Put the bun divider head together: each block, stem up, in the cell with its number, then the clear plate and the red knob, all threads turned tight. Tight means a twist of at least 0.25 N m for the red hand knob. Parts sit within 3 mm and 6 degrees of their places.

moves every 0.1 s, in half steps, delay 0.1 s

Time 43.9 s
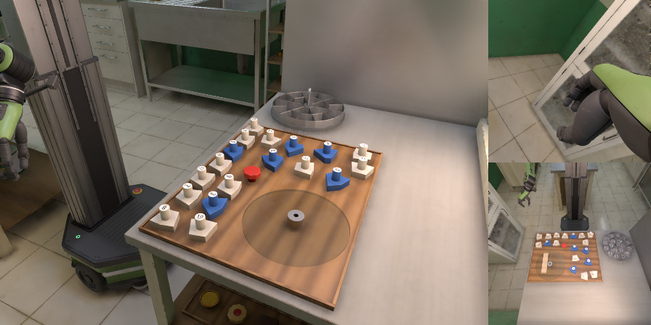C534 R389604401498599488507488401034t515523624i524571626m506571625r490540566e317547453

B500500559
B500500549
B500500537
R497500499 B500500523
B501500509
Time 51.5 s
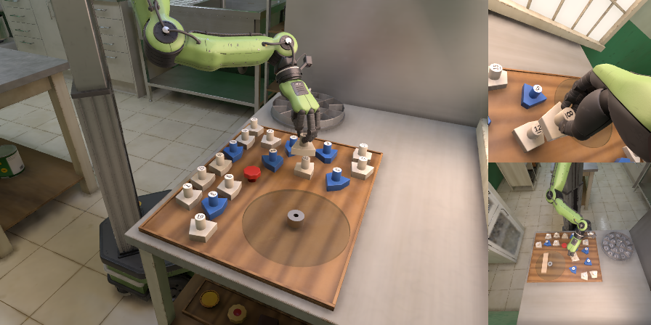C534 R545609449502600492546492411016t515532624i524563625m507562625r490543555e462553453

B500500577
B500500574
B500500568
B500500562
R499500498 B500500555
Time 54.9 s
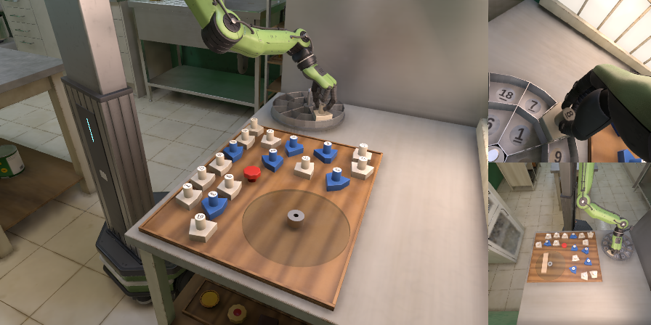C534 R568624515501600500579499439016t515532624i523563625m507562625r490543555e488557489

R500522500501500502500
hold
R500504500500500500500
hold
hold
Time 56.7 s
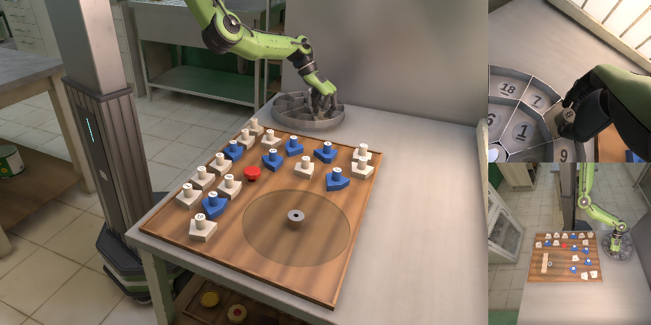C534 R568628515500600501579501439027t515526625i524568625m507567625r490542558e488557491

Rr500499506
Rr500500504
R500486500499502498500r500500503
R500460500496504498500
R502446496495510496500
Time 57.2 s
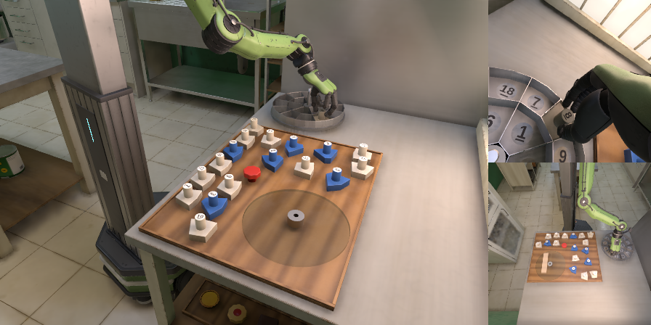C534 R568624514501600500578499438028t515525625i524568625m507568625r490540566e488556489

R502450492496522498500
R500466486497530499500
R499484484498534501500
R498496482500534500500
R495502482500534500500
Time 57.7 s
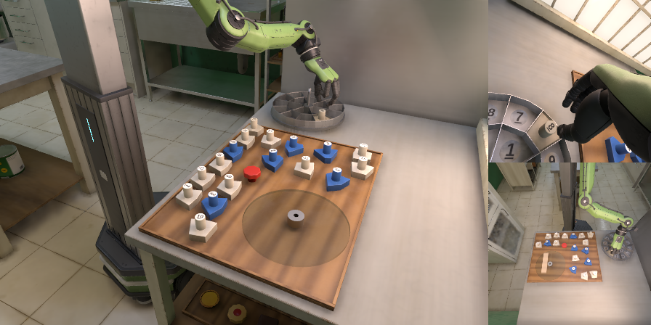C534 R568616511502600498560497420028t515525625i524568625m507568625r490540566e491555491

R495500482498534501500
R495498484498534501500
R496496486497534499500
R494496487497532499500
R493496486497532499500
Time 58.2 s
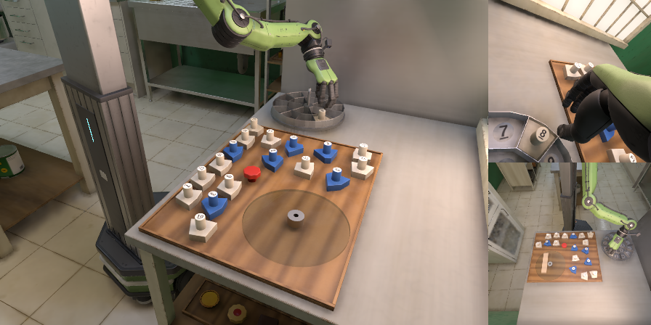C534 R567616507501600496532496405028t515525625i524568625m507568625r490540566e495554496

R493498486497534499500
R494498487497532499500
R495498492497526499500
R496498493497518499500
hold
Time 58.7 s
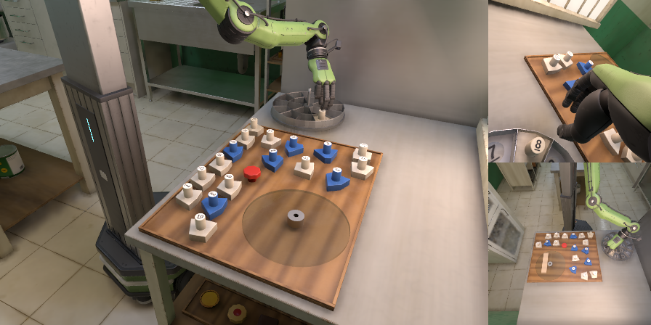C534 R566616504500600494507494400028t515525625i524568625m507568625r490540566e498553501

hold
R500498500
hold
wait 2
B500500495
B500500486
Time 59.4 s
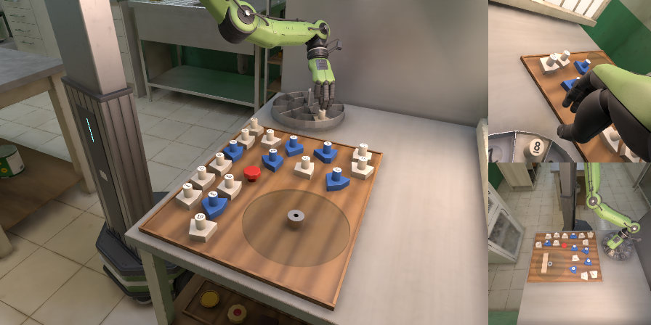C534 R566616503500600494506494400028t515525625i524568625m507568625r490540566e498553500

B500500474
R501500497 B500500464
B500500455
R499500498 B500500446
B500500438
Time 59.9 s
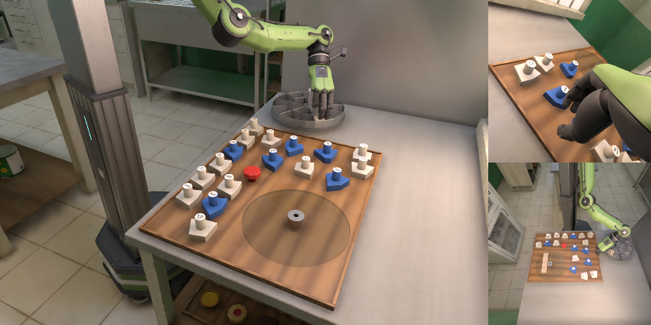C534 R559616480499600493492493401028t515525625i524568625m507568625r490540566e492553487

B500500432
R499500498 B500500427
B500500423
B500500421
B500500419
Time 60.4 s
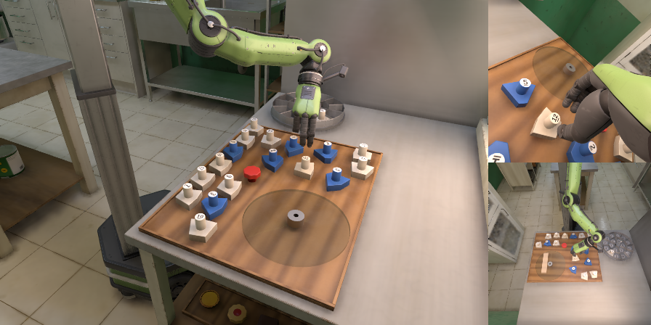C534 R538616439497600494465493406028t515525625i524568625m507568625r490540566e476553464

B500500420
B500500421
B500500424
B500500427
B500500433
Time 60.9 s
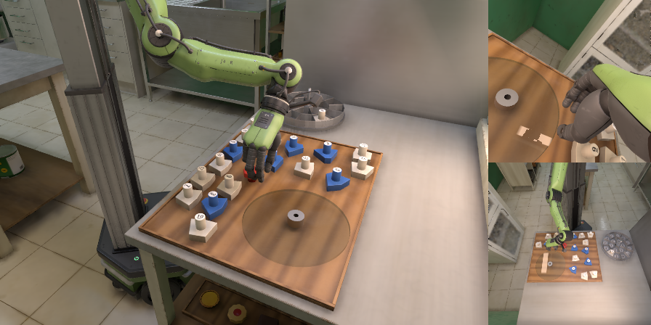C534 R505616404496600495440493420028t515525625i524568625m507568625r490540566e452553446

B500500440
B500500449
R501498502 B500500457
B500500466
B500500476
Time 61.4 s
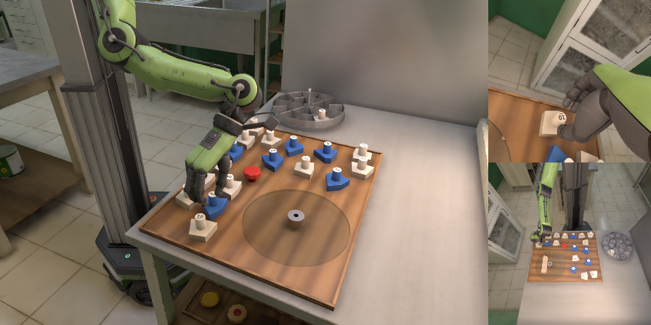C534 R480616388495600496426493433028t515525625i524568625m507568625r490540566e435553439

R501500502 B500500487
R502500503
hold
hold
hold
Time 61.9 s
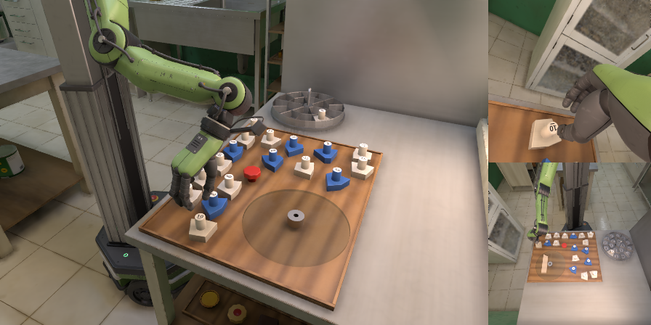C534 R477616386495600496425494434028t515525625i524568625m507568625r490540566e433553438

hold
R500522500502500499500t500497500i500503500m500503500
R501544502504500495500
R502552503504500495500
R503546501504500495500
R500538500504500495500
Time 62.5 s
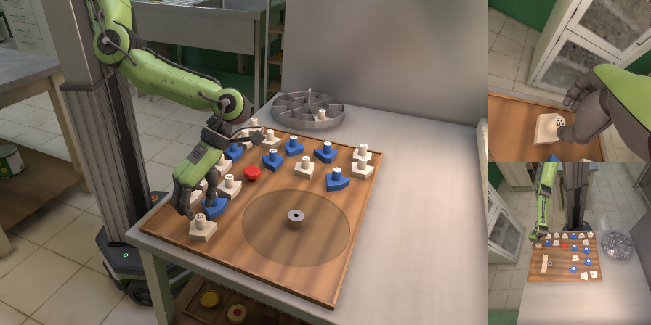C534 R477624387498600499425498434034t515523625i524571625m507571625r490540566e436554440

R500528500
R498516501
hold
R501500502500500500500
hold
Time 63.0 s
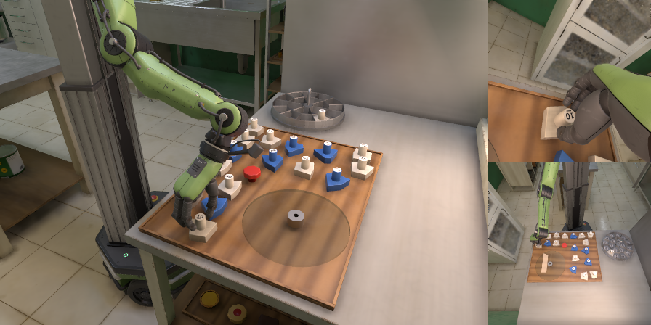C534 R477629387500600500425500434034t515522625i524571625m507571625r490540566e438554441

Rt500505500i500496500m500495500
R500500500t500506500i500489500
Rt500506500i500495500m500494500
Rt500505500i500494500m500494500
Rt500504500
Rt500503499i500497499m500498499
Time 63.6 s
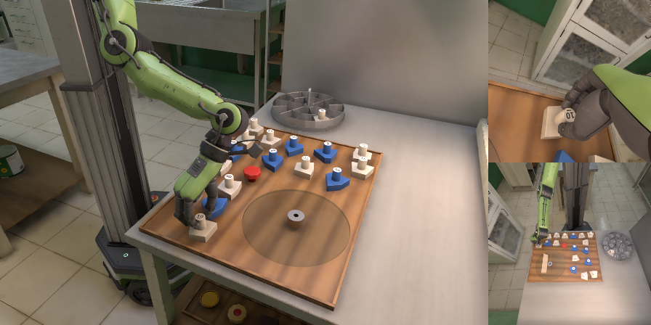C534 R477629387500600500425500434019t515529625i524563626m507563626r490540566e438554441

Rt501510497i499495498m499496498r500500498
Rt501516495i498493498m499494497r500500497
R500494500i498493498r500500497
R501468502498500504500t502516495i499491497m500492497r500500497
R504438502494498506500i499490497r500500497
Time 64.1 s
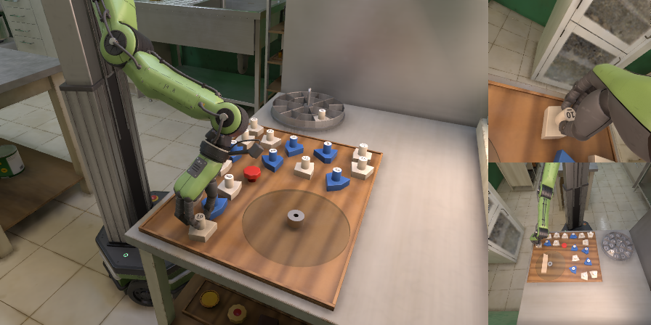C534 R477628387500600500425500434016t515532624i523562625m506562625r490540563e437554441

R512422511496490505500r500500497
R521422522499482506500r500501497
R531446532504472502500
R537472538507466500500r500501498
R537488542511462498500
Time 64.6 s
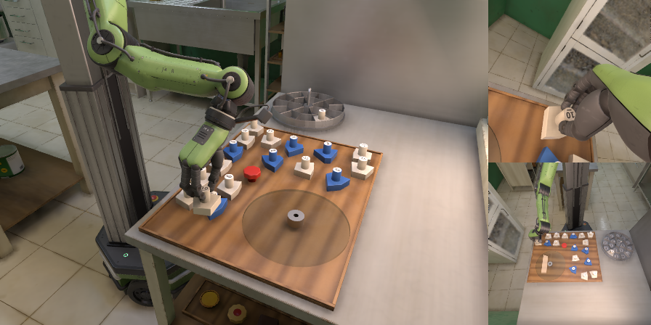C534 R482611392497600499436497423016t515531624i524561625m506562625r490541558e431555439

R536492544509462496500t501516495r500501498
R535496546509464496500
R535498546509464496500
R535500546508462497500
R536500548507462496500
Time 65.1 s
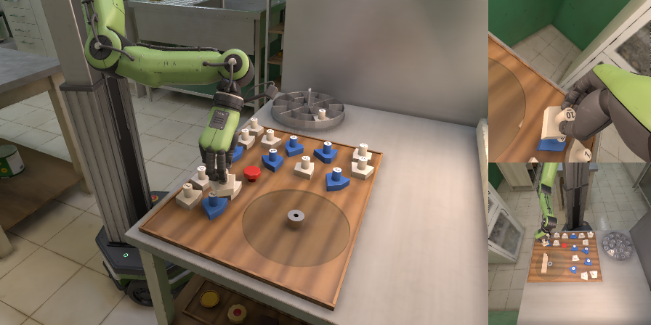C534 R492610404498600506467505406016t515531624i524561625m506562625r490542556e428558443

R535500549507464496500t502515495i498492497m500494497r500501500
R533502550507464496500
R534502552507462496500
R534502552507462496500
R535502554505462497500
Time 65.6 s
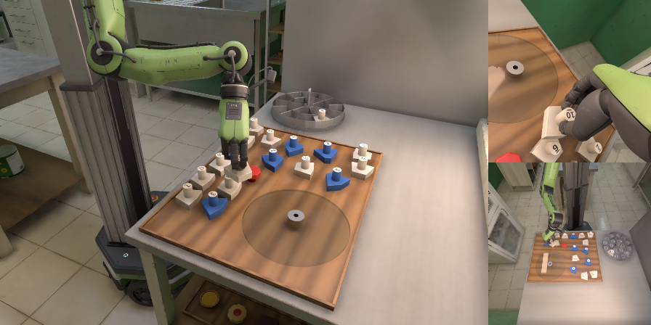C534 R501610417499599512502512401016t515531624i523562625m506562625r490543556e427562448

R532500553505464497500
R533500555505464497500
R533500557504462495500
R534500559504462495500
R532500560502462496500
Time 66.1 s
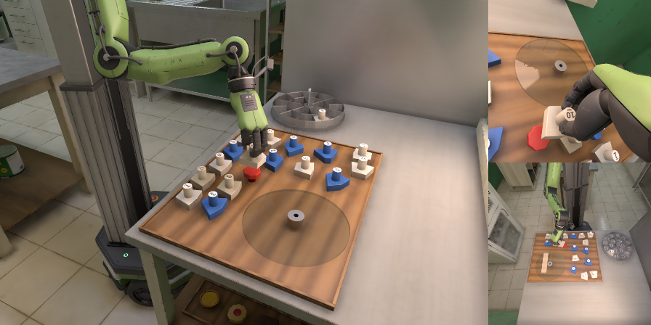C534 R509610431497599515536515408016t515531624i523562625m506562625r490543556e428565455

R532500560502462496500
R533500562501462494500
R533500562501462494500
R533498565499462496500
R531498566499462496500
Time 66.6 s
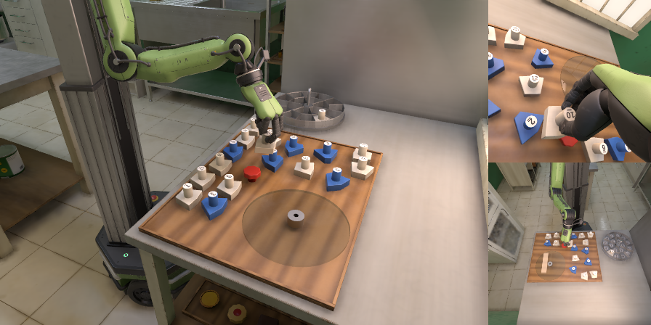C534 R518610447495599514566514426016t515531624i523562625m506562625r490543556e430569465

R532498567499464496500
R533500569498464494500
R532500570498462494500
R531500573497462495500
R532500575497462495500
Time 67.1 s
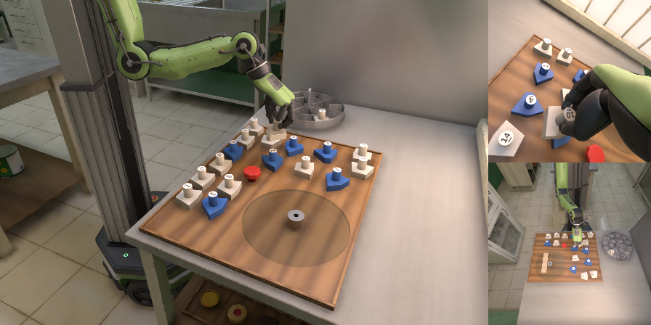C534 R526610465495599510588509454016t515531624i523562625m506562625r490543556e434571477

R530502576496462493500
R530502576496464493500
R530504578494464494500
R530504578494464494500
R524506570494468494500
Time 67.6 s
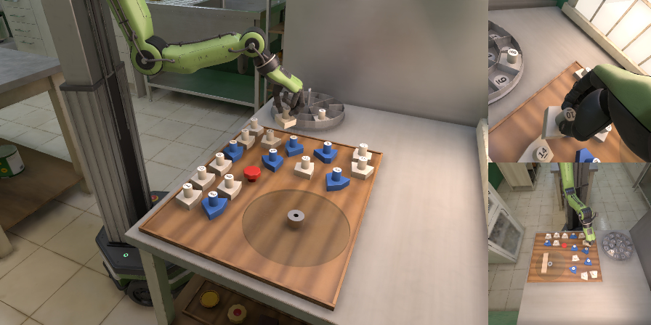C534 R535610485498600504599503486016t515531624i523562625m506562625r490543556e440571491

R520506556495474496500
R510504534498484497500
R504500514
hold
hold
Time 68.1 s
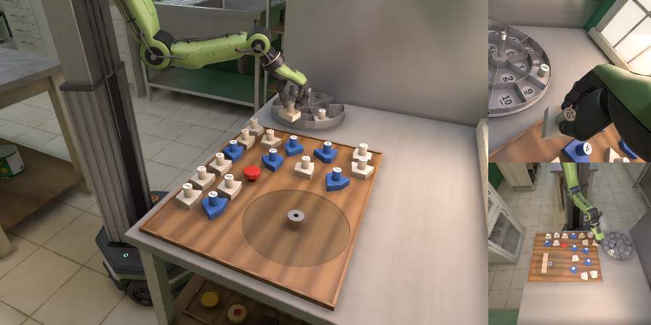C534 R539611494500600501600500502016t515531624i523562625m507562625r490543556e442570496

hold
hold
R497498499
hold
hold
hold
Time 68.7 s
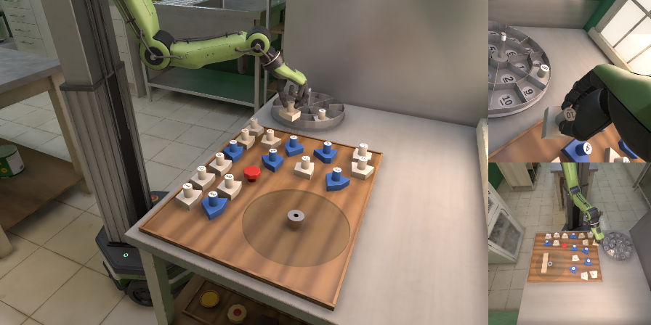C534 R538611494500600501600500502016t515531624i523562625m507562625r490543556e441570496

B500500501
R500500500500500500500 B500500511
B500500527
B500500540
B500500540
R501500502 B500500527
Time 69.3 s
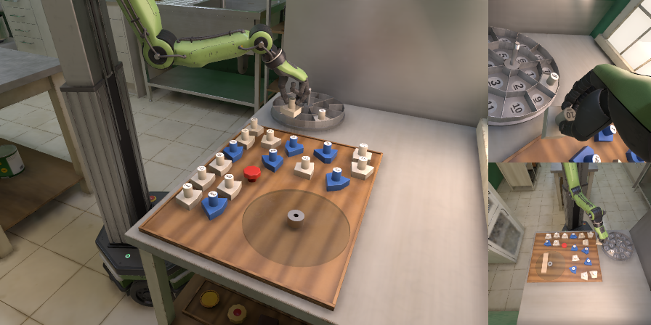C534 R541611506500600501599500510016t515531624i523562625m506562625r490543556e445570500

hold
R498498497
hold
hold
hold
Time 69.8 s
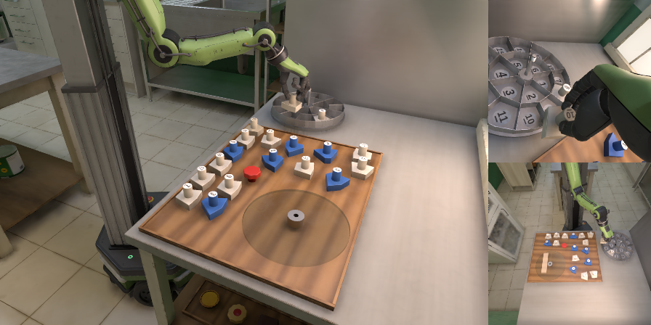C534 R542611510500600501599500513016t515531624i523562625m507562625r490543556e446570501

hold
R502502521502496499500
R502506539502492496500
R503518548504490495500t501516495i499490497m499493498
R504528546502492496500
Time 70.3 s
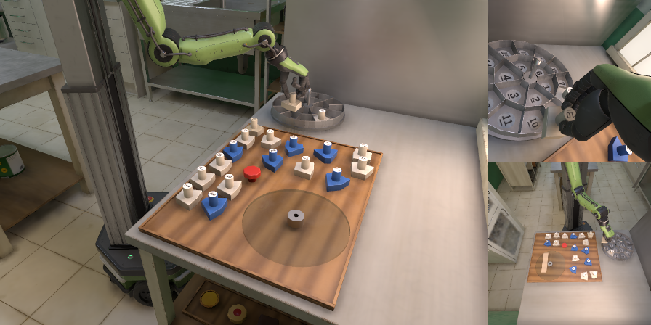C534 R542612515502600502599498517016t515531624i523562625m506562625r490543556e445570505

R503532529501494497500
R502530511
R498520501
hold
hold
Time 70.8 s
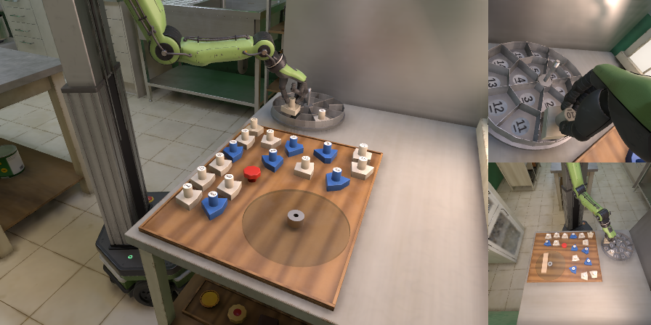C534 R543619520503600503598496520015t514532624i524561625m506562625r490543556e445569506

hold
Rt502515495i498491497
hold
R500502500
R501508502499498498500
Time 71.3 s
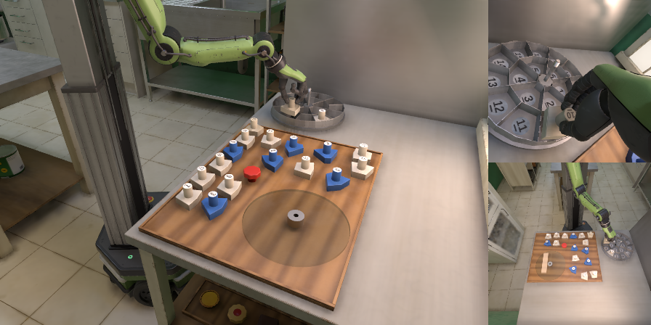C534 R543619520503600503598496520015t514531624i524561625m506562625r490543556e445569506

R501512502498498497500
R500514500
R500518500
R500524500
R500526500
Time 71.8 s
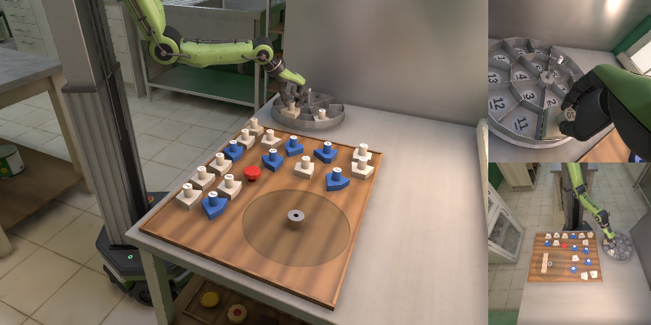C534 R543623520505600502598495521015t514531624i524561625m506562625r490543556e445569506

R500526500
R500518500
hold
hold
hold
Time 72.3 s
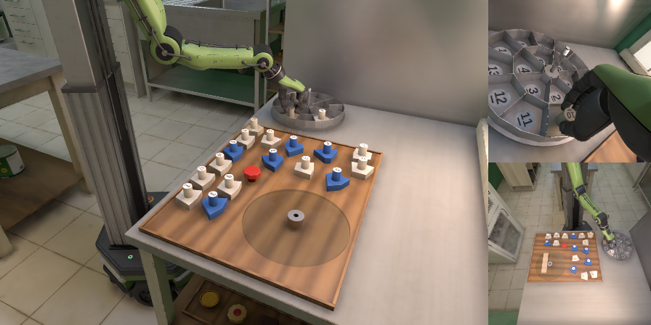C534 R543628520505600502598495521015t514531624i524561625m506562625r490543556e446569506

Rt501508498i499495499m500496499
Rt500501500i500499500m500499500
Rt500498500i500501500m500501500
R500500500500498500500t500497500i500503500m500503500
Rt500497500i500504500m500504500
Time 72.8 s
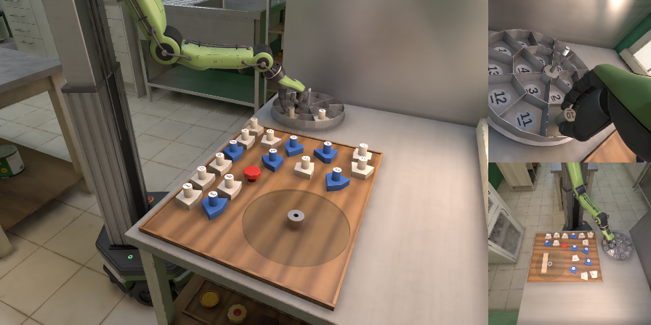C534 R543628520505600502598495521019t514529624i524563626m506563626r490543556e446569506

R500500500500500500500t500497500i500504500m500504500
Ri500503500m500503500r500499504
Rr500499505
Rr500499505
Rr500499505
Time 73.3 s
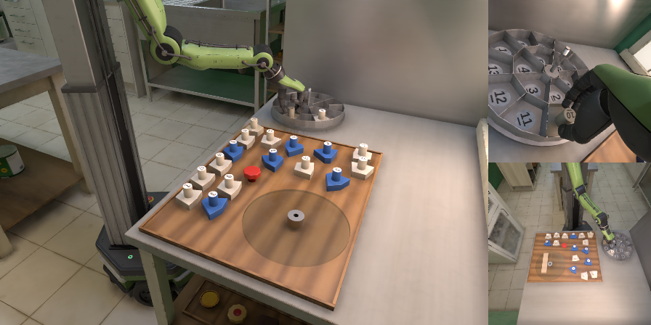C534 R543628520505600501598495521027t514526624i524568626m506568626r490542560e446569506

R499486498r500499504
R497460495502502499500m501500500r500499503
R484448479503508498500r500499502
R464452452504518499500
R447470430506524498500
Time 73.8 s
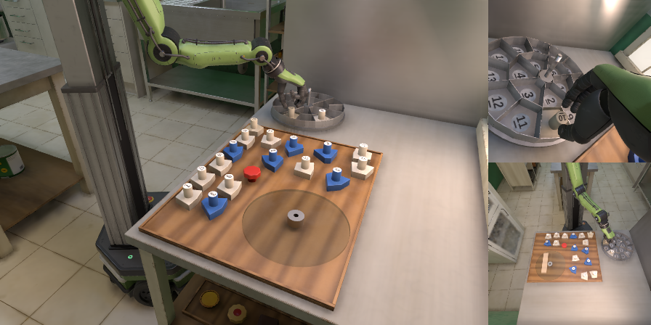C534 R541620517506600503598494517027t514526624i524568626m507568626r490540566e440571504

R441488421505528497500
R437502419505528497500
R436504420505528497500
R436504420505526497500
R436502420503526498500
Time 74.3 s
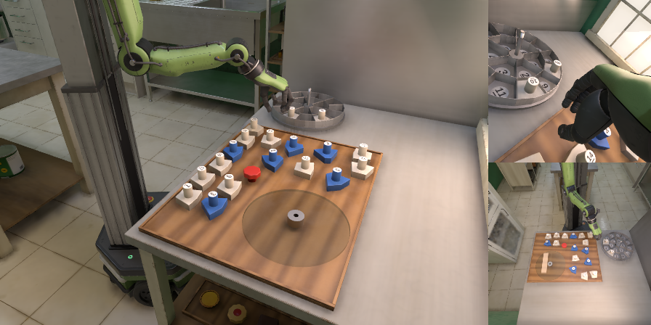C534 R524618497510599506599491491027t514526624i524568626m507568626r490540566e420574490

R436500420503526498500
R436498420505524497500
R436496420506524498500
R436496420506524498500
R437496422507524500500
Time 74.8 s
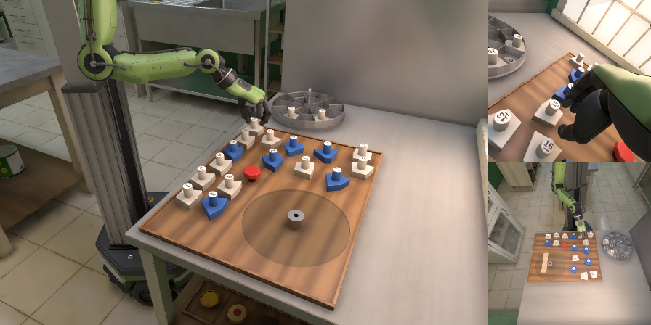C534 R507617476514599508594490468027t514526624i524568626m507568626r490540566e402569468

R436496420507522500500
R436496420507520500500
R438496421508520502500
R446496428508520504500
R456496440508516504500
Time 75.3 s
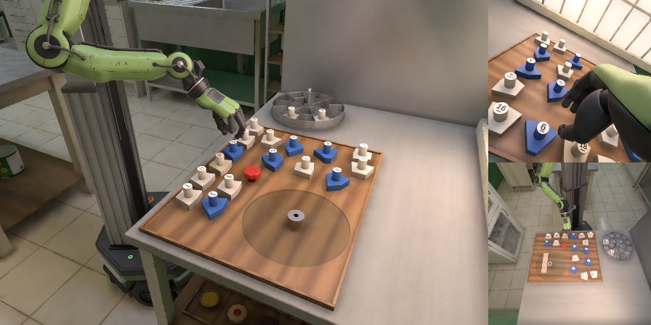C534 R490616455515598513586493450027t514526624i524568626m507568626r490540566e390551442

R472496461504510502500
hold
R499500498500502500500
hold
hold
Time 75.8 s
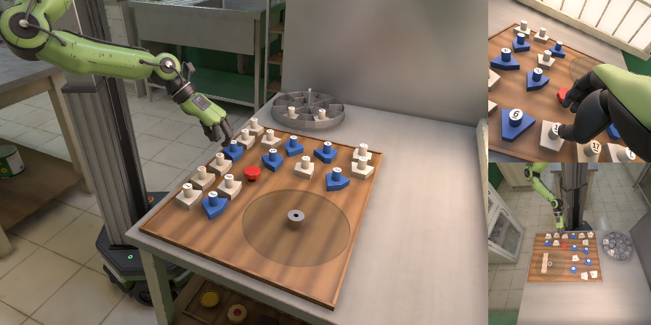C534 R485616448514598515583496444027t514526624i524568626m507568626r490540566e390544436

hold
R494500494499508506500t501496501i499504500m500503500
R487502487498518511500
R483502485495524515500t501497500i500503500
R481502482493528519500
